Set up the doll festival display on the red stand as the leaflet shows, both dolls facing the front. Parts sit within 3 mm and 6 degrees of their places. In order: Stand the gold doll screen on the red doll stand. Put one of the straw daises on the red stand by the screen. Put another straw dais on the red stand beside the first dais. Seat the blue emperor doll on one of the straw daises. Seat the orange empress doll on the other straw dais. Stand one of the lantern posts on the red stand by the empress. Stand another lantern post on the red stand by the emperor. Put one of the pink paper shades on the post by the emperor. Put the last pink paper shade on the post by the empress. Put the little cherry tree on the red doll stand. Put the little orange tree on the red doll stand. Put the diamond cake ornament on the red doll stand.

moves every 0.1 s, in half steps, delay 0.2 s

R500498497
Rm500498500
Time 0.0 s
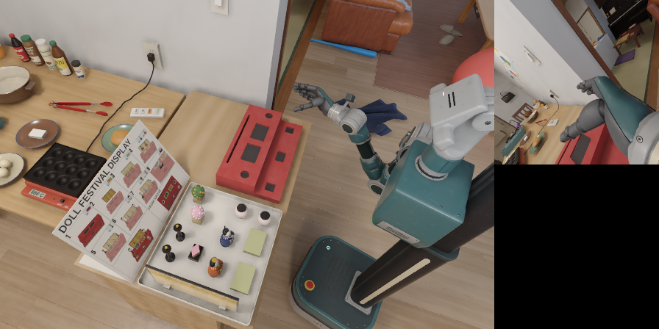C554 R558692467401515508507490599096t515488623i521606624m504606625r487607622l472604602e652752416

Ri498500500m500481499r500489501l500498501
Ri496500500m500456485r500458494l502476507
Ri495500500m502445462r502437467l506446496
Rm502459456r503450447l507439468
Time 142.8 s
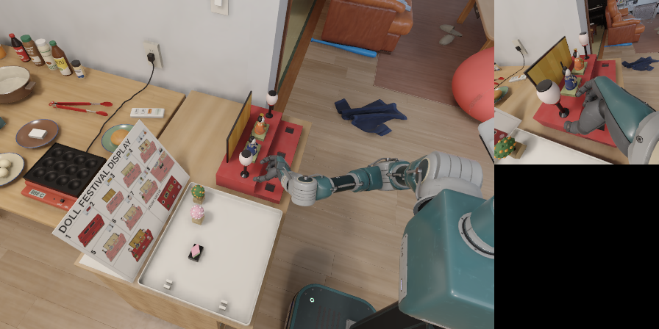C554 R523719399429566524532499595041t515508625i515585626m506544574r490541566l478540559e629700388

R429534409498498496500e419532434
R423534417498500496500e415524436
R415534426
R408534436500500497500
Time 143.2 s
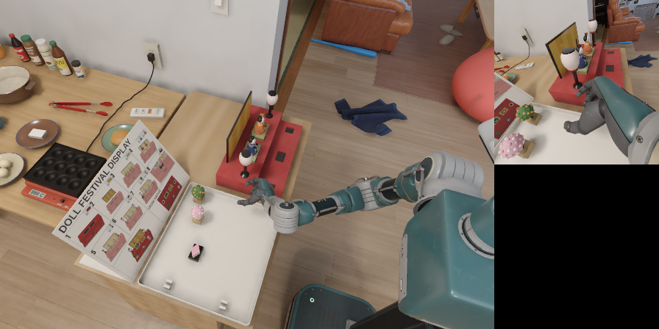C554 R509726380431568523531499595041t515508625i515585626m506544574r490541566l478540559e613709374

R405532446498498496500
R412530460
R425528472e429486467
R444524484
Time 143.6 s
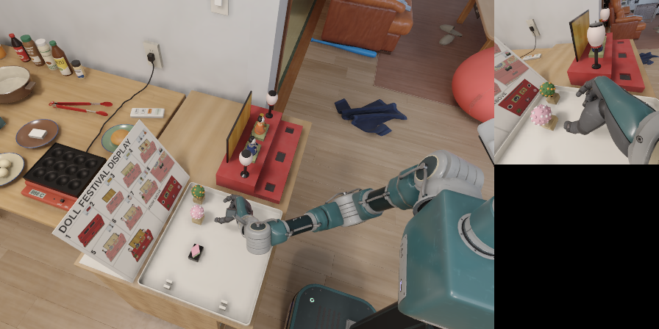C554 R490733368433570523531499595041t515508625i515585626m506544574r490541566l478540559e594711362

R458518492
R480512497
hold
hold
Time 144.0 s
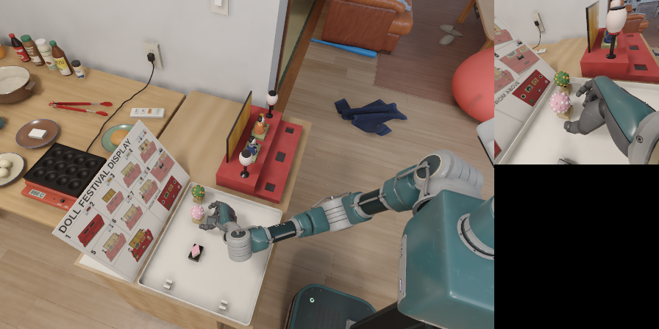C554 R479738365432570523531499595041t515508625i515585626m506544574r490541566l478540559e583709356

R501498498
hold
R496504499t500504500i500496500
R490512503
R481520505i500496500
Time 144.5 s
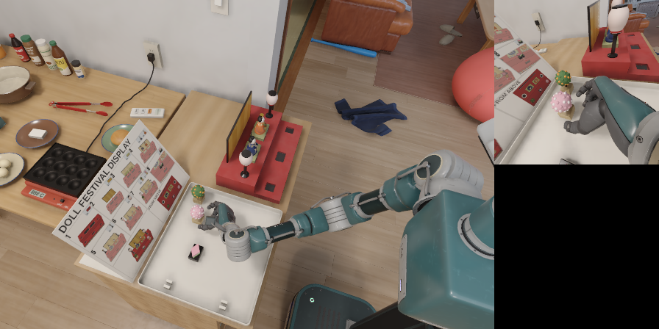C554 R479738365432570522531500595041t515508625i515585626m506544574r490541566l478540559e582708356

R477524507t500503500i500496500
R478522506t499503500
R482518504t500503500
R489512501i500496500
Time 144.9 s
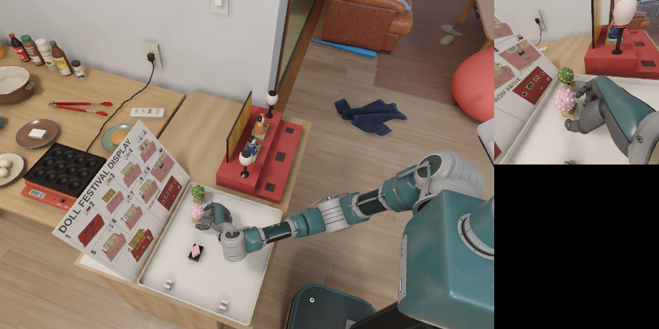C554 R475742367432570522531500595034t515512625i515580626m506544574r490541566l478540559e579707355

Rt501507499i501492499m500500497r500500498l501500498
Rt500501500i500501500m500500501r500499500l501500500
R501498498m500500501r500500501
hold
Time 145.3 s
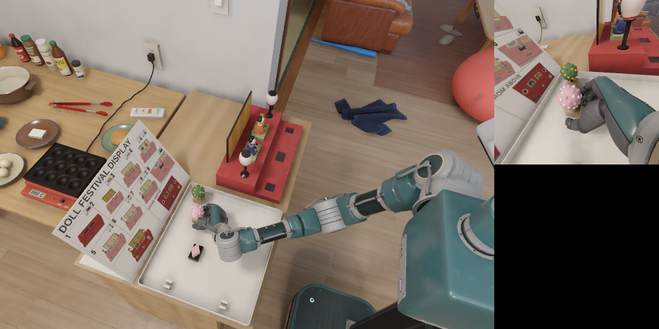C554 R473745368432570523531499595028t515516624i515574625m506544573r490541565l478540559e577706354

Rt500503500i500496500
Rt500505500
Rt500505500i500495500
R500498497t500505500i500494500
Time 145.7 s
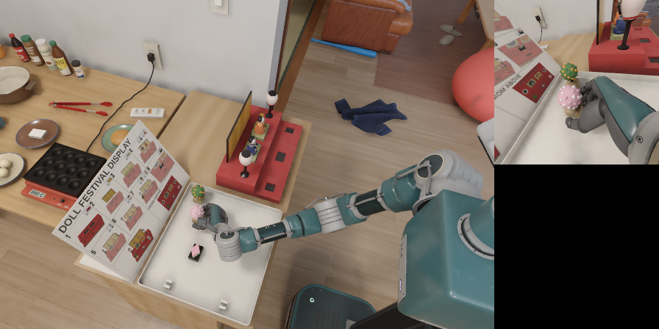C554 R473745368432570522531500595029t515517625i515577626m506544574r490540566l479540559e577706354

Rt500505500
Ri500494500
Rt500501499i500498499
Rt500507498i501492498m500500499r500500499
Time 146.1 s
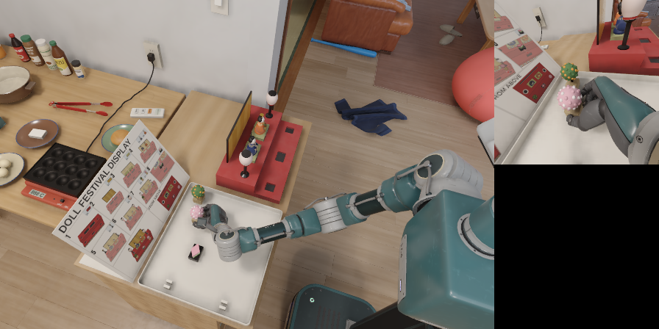C554 R472745368432570522531500595019t515523625i515570626m507544574r490540566l479540559e577706354

Rt501514496i502486496m500500497r500500497l500500497
Rt501518496i502483496
R501496498m500500497r500500497
R501482498m500500497r500500497l501501498
R503464500i502483495m500500497l501501498
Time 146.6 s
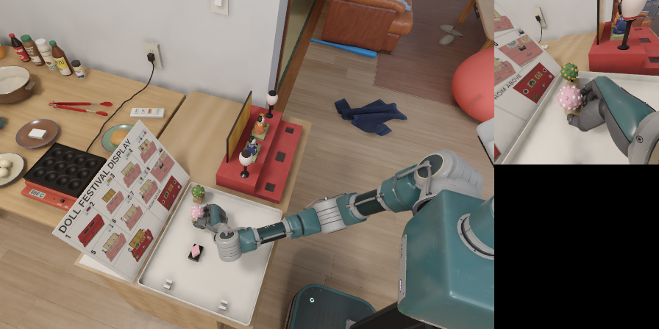C554 R472745368432570522531500595017t515524624i515568625m507544572r490540564l479540557e577706354

R506442502m500500497r500500497l500501498e499496517
R511426506e500496523
R519410515m500500497r500501497l500500498e505496529
R528402522e511496531
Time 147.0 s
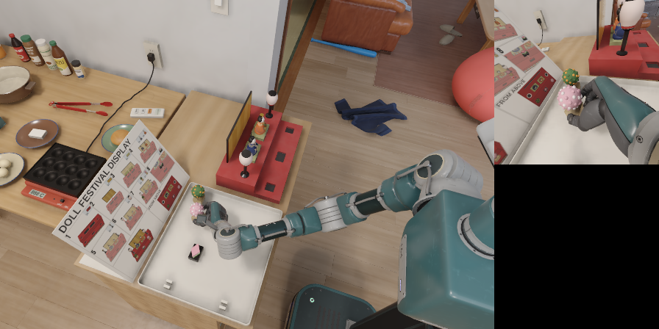C554 R473738368432570522531500595016t515524624i515568625m507544568r490540561l479541555e577706355

R537398531m500500497r500501497l500501498e513496538
R542400538e514494541
R547406547e516492545
R551410552m500501498r499501499l500500499e519490548
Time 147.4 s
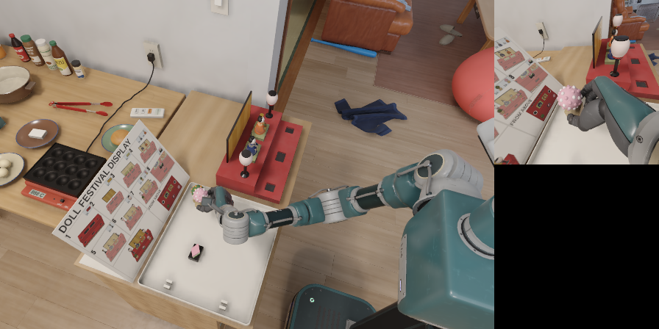C554 R478720372432570522531500595016t515524624i515568625m507544565r490541558l479541552e580705362

R558420558e525490552
R562428564e531490555
R567438570e543488556
R569446574e550486557
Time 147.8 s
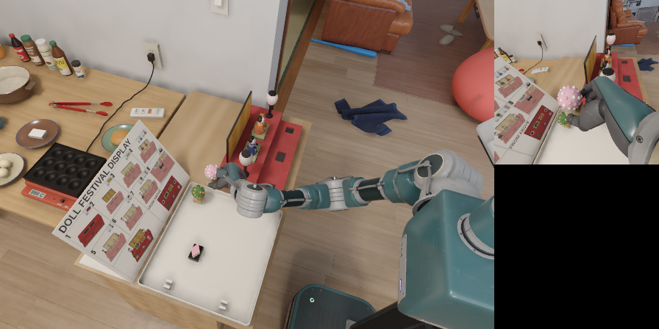C554 R488702383433570522531500595017t515524624i515568625m507545563r490542556l478542551e584704371

R574458578e561486555
R574470581e569486554
R574482583e580486550
R573492585e588484546
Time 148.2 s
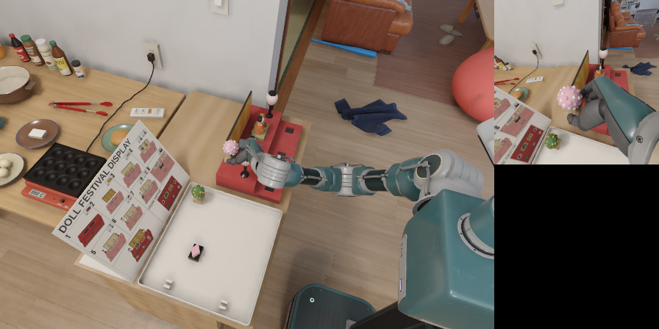C554 R502691398433570522531500595017t515524624i515568625m507545562r489542556l478542551e594702383

R574506588e597482538
R572516587e602480529
R569530584e602480519
R566538582e598478511
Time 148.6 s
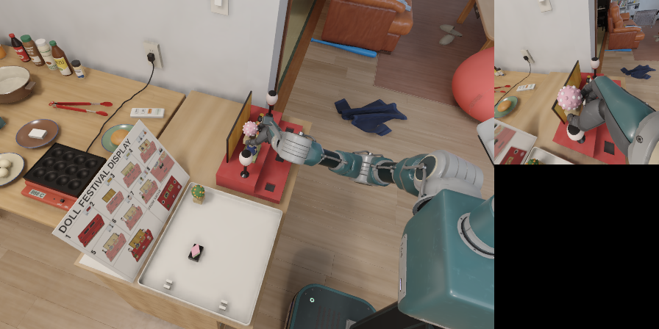C554 R516690416433571522531500595017t515524624i515568625m507545562r489542556l478542551e612699392

R564548580e594480503
R561552581e584480497
R559558577e575484492
R558562576e564486489
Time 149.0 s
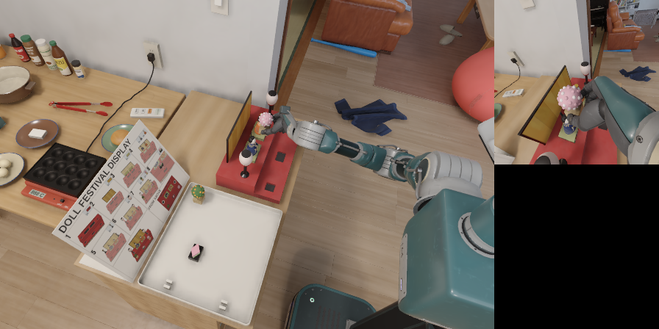C554 R530697433433571522531500595017t515524624i515568625m507545562r489542556l478542551e632694394

R559564574e555486487
R559564574e545486487
R559564574e539488490
R559564574e529490492
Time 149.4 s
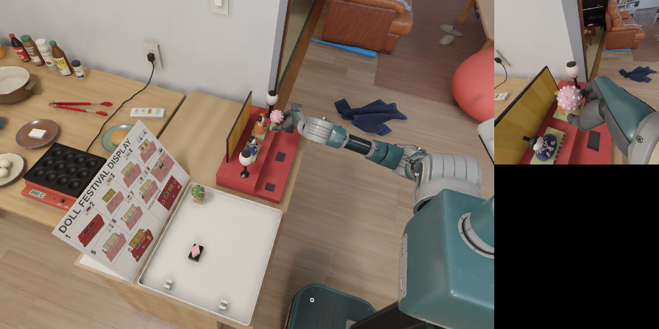C554 R542710449433571522531500595017t515524624i515568625m507545562r489542556l478542551e645691392

R560562572e522490497
R560562567e516490500
R551560555e507496501
R538558540e498502499
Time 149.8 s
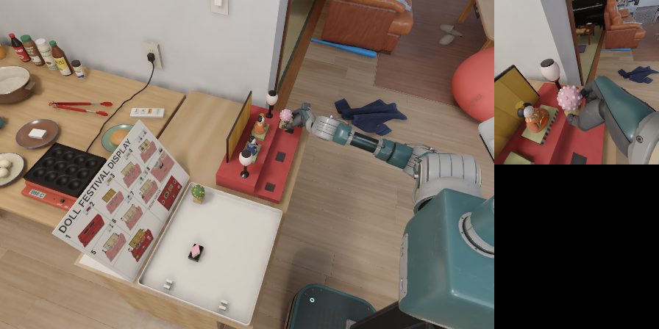C554 R553723464433571522531500595017t515524624i515568625m507545562r489542556l478542551e652689391

R523552523
R513542510
R504522501
R501506498
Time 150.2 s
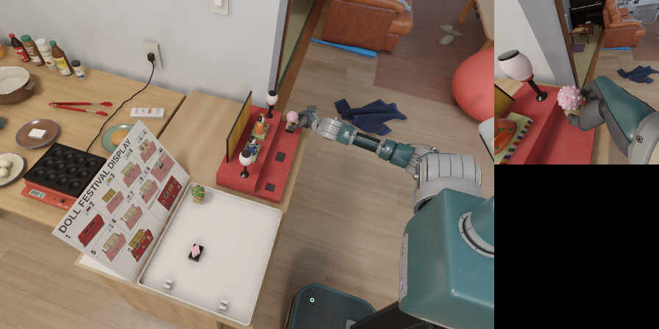C554 R562735473433571522531500595017t515524624i515568625m507545562r489542556l478542551e653689390

R500498497500502500500
hold
hold
R500500500
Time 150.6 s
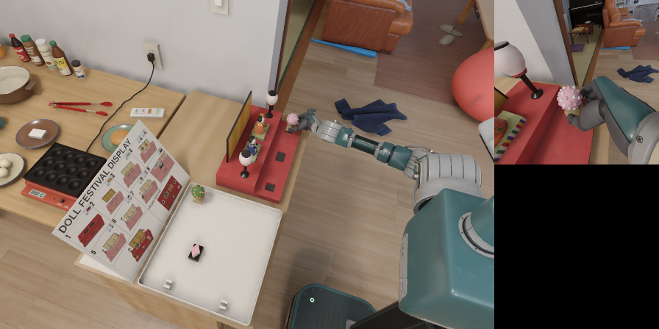C554 R562739474433571522532500595017t515524624i515568625m507545562r489542556l478542551e652691389

R498502499
R498506499503502500500
R500508497
R501508498
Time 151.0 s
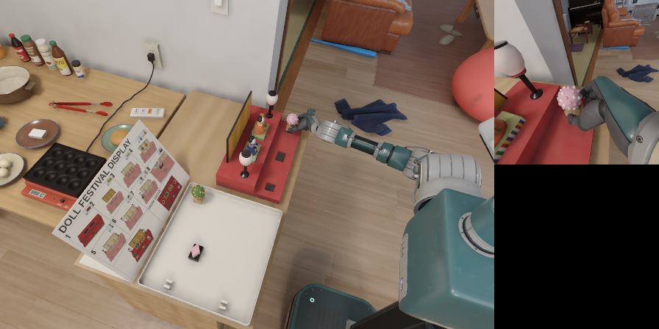C554 R562739474433571523532500595017t515524624i515568625m507545562r489542556l478542551e651691389

R501506498
R501506498
R500506497
R500508497
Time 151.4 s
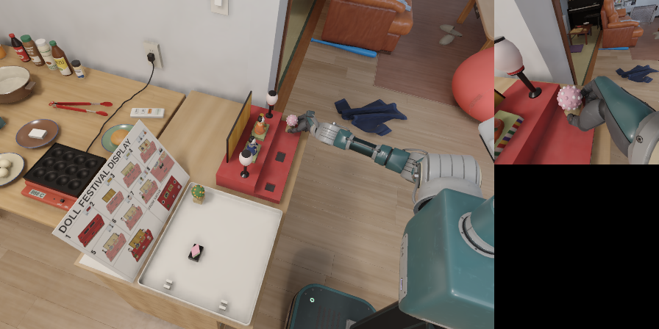C554 R562741474433570524533499594017t515524624i515568625m507545562r489542556l478542551e650693388

R501508498
R501506498
hold
hold
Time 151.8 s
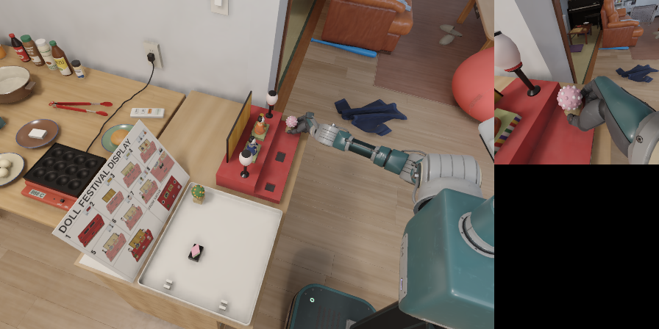C554 R562742474433570524533499594017t515524624i515567625m507545562r489542556l478542551e649693387

Rt500509498i502492498
R501502498499500502500t499500500i500499500
R501502498500500500500t500499500i500501500
Rt500498500i500501500
Rt500499500i500502500
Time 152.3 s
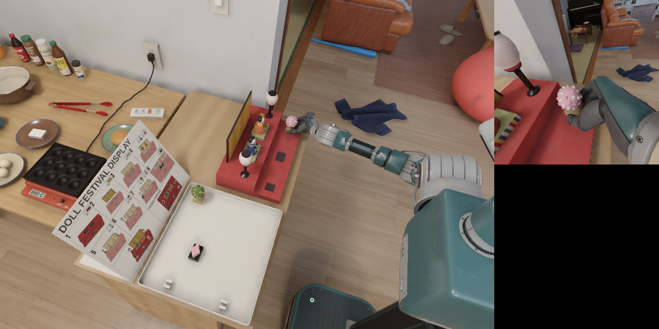C554 R562743474433570524533500594019t516523624i515568625m507545562r489542556l478542551e649694387

R501496496t500498500i500503500
R511484493t499492500i500510500m500499504r500500503l500499503
R521468489t499492500m500499506r500499504
R535450484t499496500i500505500m499500507r501497505l501498506e550466504
R538434477m499500506r500499505e558458504
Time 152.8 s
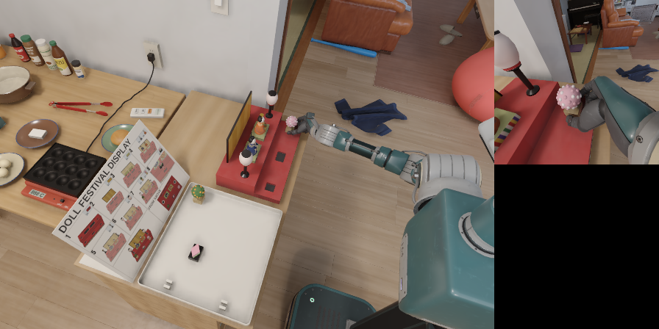C554 R563742474433570524533499594024t516519624i515573625m507545563r490542557l478541552e650693387

R515416471m500500505r500500504l500500503e547458508
R486402466m500499504r500501503l500500502e523466516
R455402460r500500502e499476524
R437410454r500500502l501500501e482486529
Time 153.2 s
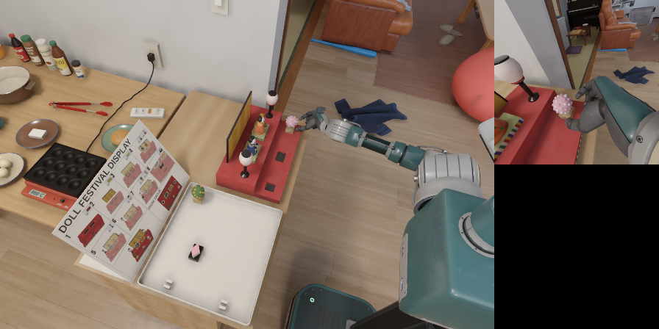C554 R569730470433570524533499594031t515515624i515578625m506544572r490540563l478539557e660686387

R427424441l501500501e468498528
R428438426r500500501e462508523
R432454411500498500500e461514515
R437468402e458522508
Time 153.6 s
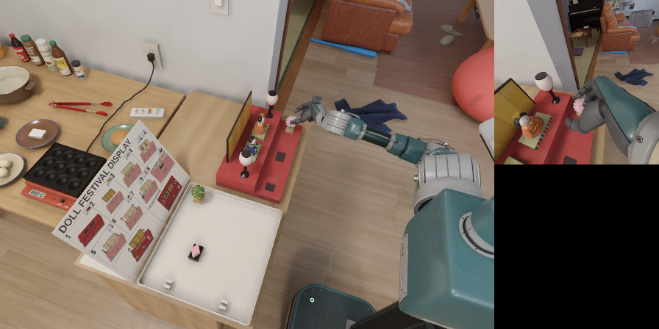C554 R558712461433570524533499594030t515515624i515578625m506543574r490540565l479540559e658683392

R440476398e452526503
R442480396e444530500
R439476396e434532500
R436472400e422534500
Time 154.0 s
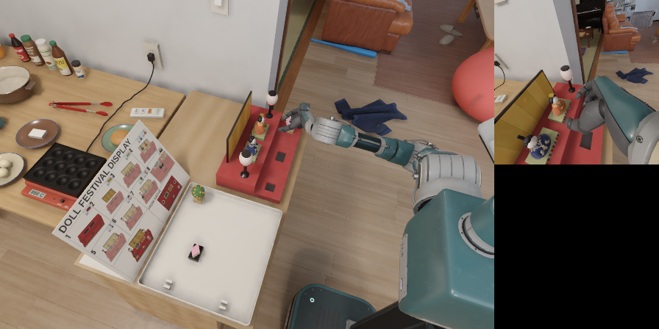C554 R545704443433570524533499594030t515515624i515578625m506543574r490540566l479539559e649688394

R435466404e408534497
R433462407e398532491
R428462411e387530485
R422464414497500500500e380524478
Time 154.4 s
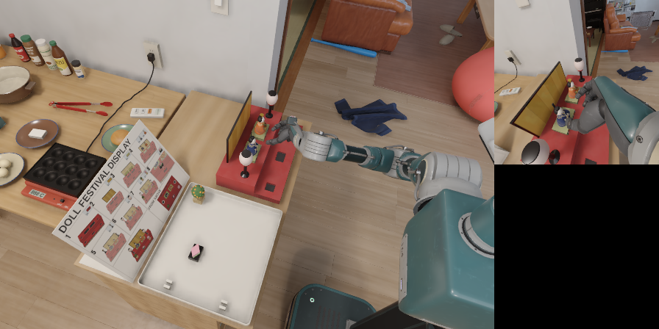C554 R532699423433570524533499595030t515515624i515578625m506543574r490540566l479539559e633695394

R420476417e382520469
R416490419e391516461
R415520426500498500500e410516455
R416544435e431516451
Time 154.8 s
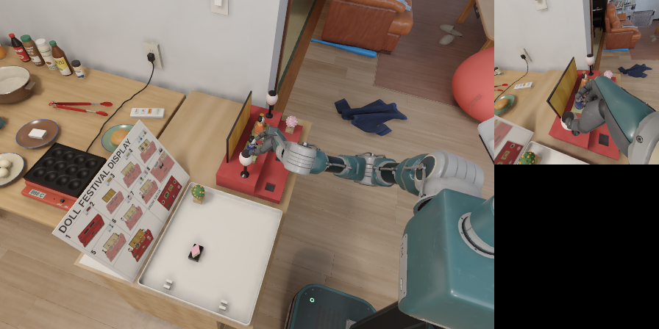C554 R516692406433571523533500594030t515515624i515578625m506543574r490540566l479539559e609700390

R425568447e454518452
R433582456e469516455
R441596464e479514458
R445600470e481512462
